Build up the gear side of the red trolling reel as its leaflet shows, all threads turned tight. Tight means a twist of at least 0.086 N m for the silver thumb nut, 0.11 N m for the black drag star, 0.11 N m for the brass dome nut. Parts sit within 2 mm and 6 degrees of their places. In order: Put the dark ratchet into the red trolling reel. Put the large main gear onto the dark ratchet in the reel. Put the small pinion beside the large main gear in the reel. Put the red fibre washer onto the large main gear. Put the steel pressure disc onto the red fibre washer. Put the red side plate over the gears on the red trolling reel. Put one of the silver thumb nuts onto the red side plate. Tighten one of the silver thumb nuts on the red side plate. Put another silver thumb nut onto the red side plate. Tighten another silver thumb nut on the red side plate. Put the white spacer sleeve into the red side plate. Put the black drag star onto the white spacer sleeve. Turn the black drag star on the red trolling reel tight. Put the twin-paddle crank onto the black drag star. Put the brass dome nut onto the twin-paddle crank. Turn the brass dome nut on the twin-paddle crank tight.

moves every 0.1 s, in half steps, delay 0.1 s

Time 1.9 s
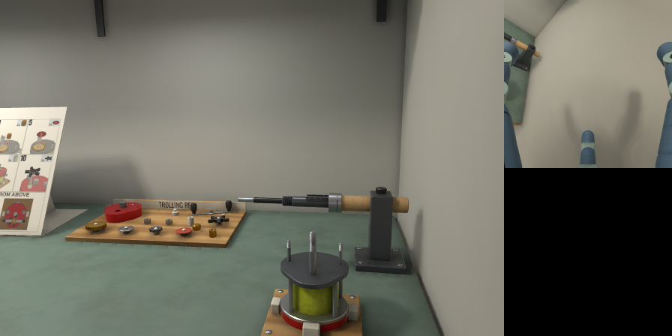C511 R514464316555516582582470451142t500418647i571541647m429541647e407405263

hold
B504502500
B514506500
B528512500
B540517500
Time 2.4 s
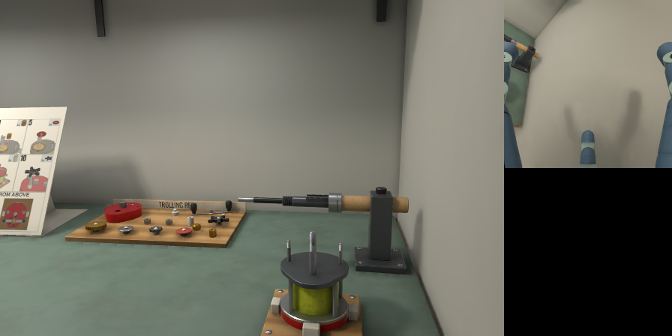C511 R515463321555516582582470451142t500418647i571541647m429541647e408405269

B549521500
B553522500
B553522500
B548520500
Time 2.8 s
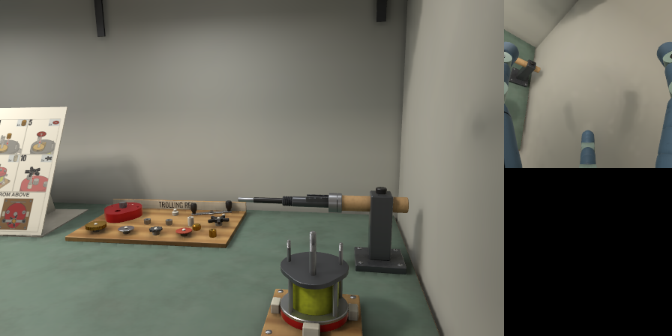C511 R517464347555516582582470451142t500418647i571541647m429541647e410405293

B539516500
B526511500
B512506500
hold
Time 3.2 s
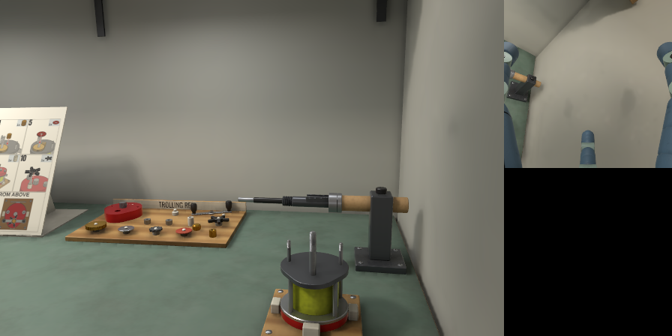C511 R519464361555516582582470451142t500418647i571541647m429541647e411405307

hold
hold
hold
hold
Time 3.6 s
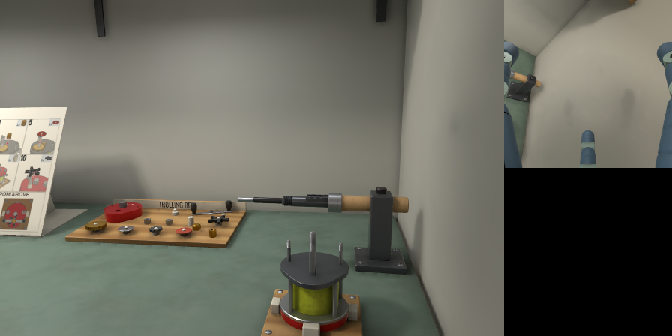C511 R518464360555516582582470451142t500418647i571541647m429541647e411405306

hold
hold
R495508515499494506500
R488518537496488513500
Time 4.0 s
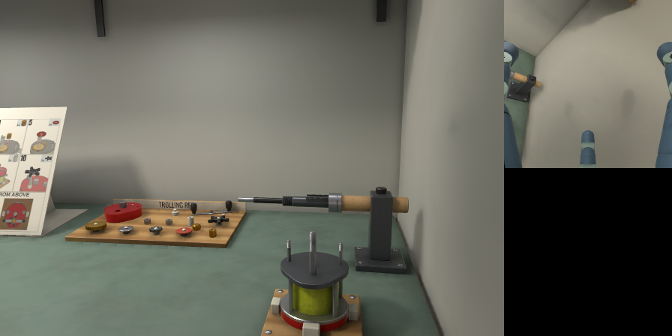C511 R518464361553517583583471453142t500418647i571541647m429541647e412405306

R483528552492484521500
R477536564491480527500
R471542573489478530500
R465546579486478533500
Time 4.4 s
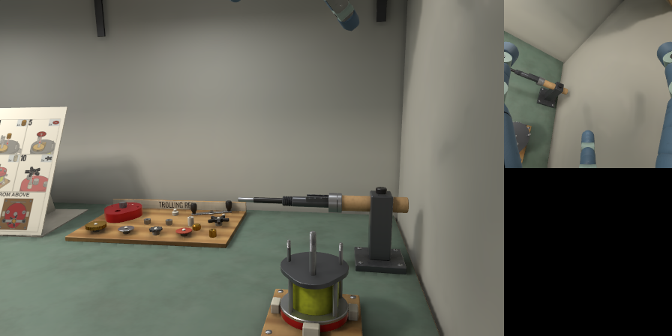C511 R512473375536532588593486466142t500418647i571541647m429541647e418405306

R460546581481480533500
R456546579481480533500
R455546578480484530500
R452546579479486530500
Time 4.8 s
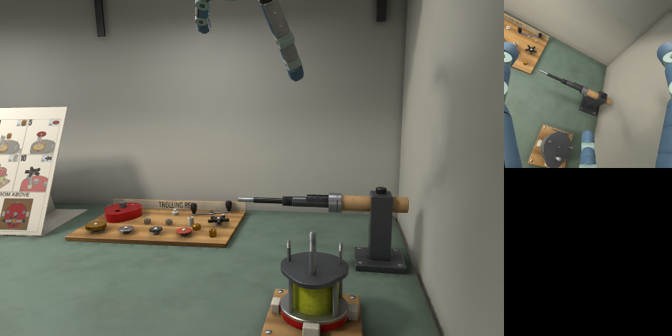C511 R502484393514551585598506480142t500418647i571541647m429541647e426406308

R450544578478488527500
R448546577477490524500
R448544577478494522500
R446542578477496520500
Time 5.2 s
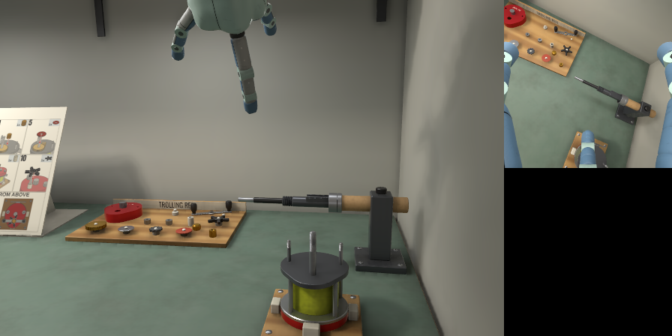C511 R491494409497566575597521485142t500418647i571541647m429541647e433408315

R446542578479500516500
R446540578479502514500
R443538579481504511500
R442538581482508509500
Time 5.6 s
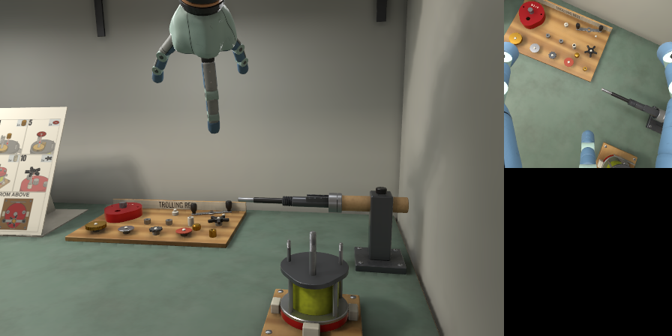C511 R478504426491577563594528480142t500418647i571541647m429541647e438412326

R440538580486510506500
R442538576488512505500
R441538578491514504500
R442536581493514501500
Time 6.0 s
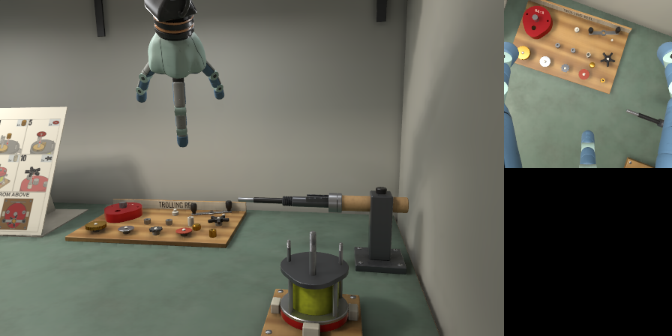C511 R465512444493583555591528469142t500418647i571541647m429541647e439418339

R443536583496516500500
R446538581500518500500
R453536573504518500500
R459534569505518498500
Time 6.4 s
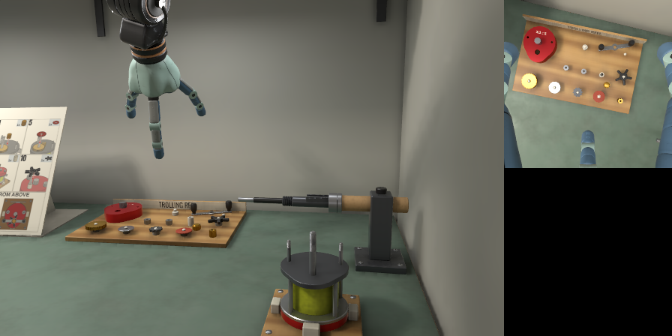C511 R454521461500584554586527457142t500418647i571541647m429541647e436426352

R469528558507514499500
R478524545507512499500
R487518531505508498500
R491514522504506500500
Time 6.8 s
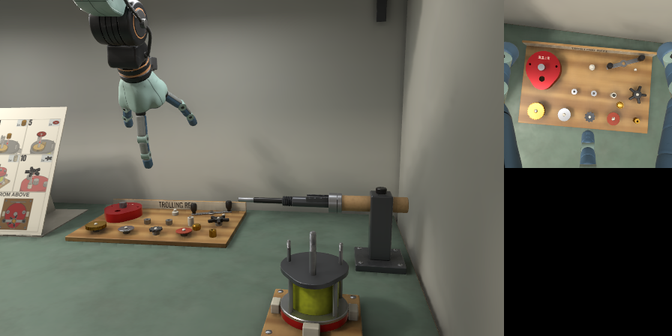C511 R448527472507582557583528451142t500418647i571541647m429541647e433432360

hold
R499502502
hold
hold
hold
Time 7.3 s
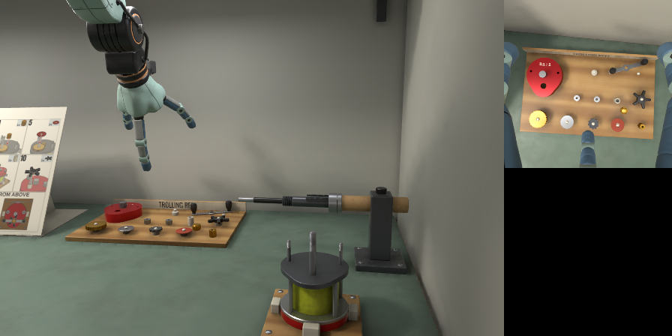C511 R448527473507581558582529450142t500418647i571541647m429541647e433433361

hold
R503500499
hold
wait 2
R501514489500496496500t500512500i490494500m510494500
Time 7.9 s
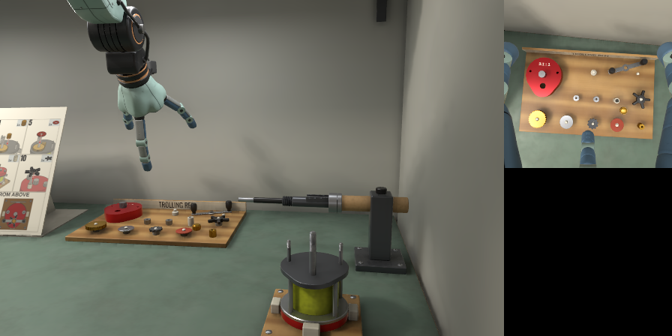C511 R448527473507581558582529450142t500418647i571541647m429541647e433433361

R500528478500490491500
R502532474501482485500t500511499i491495499m509495499
R502534474500472478500t500507499i491495499m509495499
R501532476498464472500t500506500i490495500m510495500
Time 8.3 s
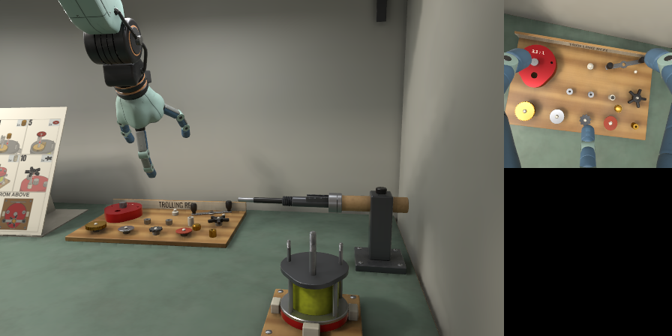C511 R448534468508580559591519462119t500432646i559534647m441534647e433432360

R500530478495460469500t500505500i489494500m510494500
R502530479491458469500t500506500i489494500m511494500
R501528480483458471500t500507500i490494500m510494500
R502524483477458475500t500508500i490494500m510494500
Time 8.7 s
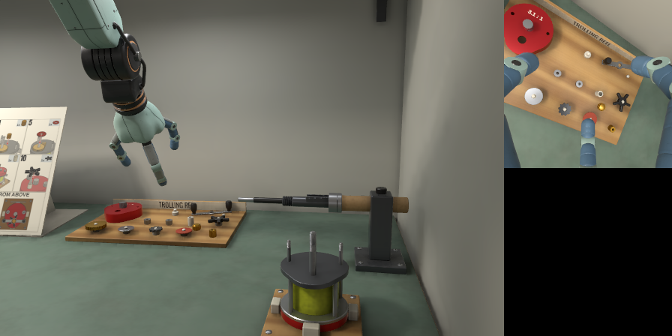C511 R449540463508582556600496492094t500440646i546527647m454527647e434433361

R504524484473456478500t500508500i490494500m510494500
R503522486470456483500t500509500i490494500m510494500
R503522486470458485500t500509500i490494500m510494500
R503524486468458488500t500510500i490494500m510494500
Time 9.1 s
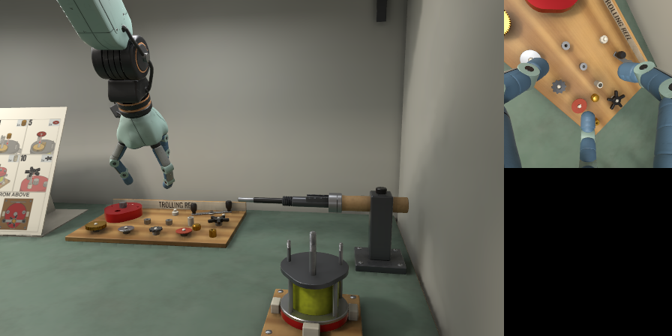C511 R449546459504592539595484527070t500451647i534520647m466520647e435437364

R502524487467458490500t500512500i490494500m511494500
R501524489468458493500t500512500i490494500m511494500
R501528489467458495500t500512500i489494500m511494500
R501532489469460496500t500512500i495497500m505497500
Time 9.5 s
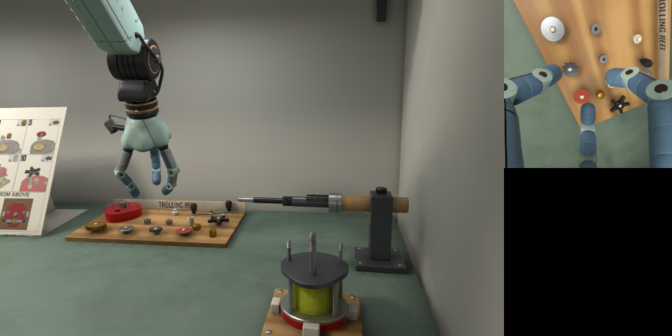C511 R449551456500599516579490560041t500465647i522513647m478513647e436446371

R500534491473466496500t500512500i495497500m505497500
R499538493479474496500t500512500i497498500
R501540494487482498500t500507497i488493495m512493495
R500534496496490500500t500504500i498499500m501499500
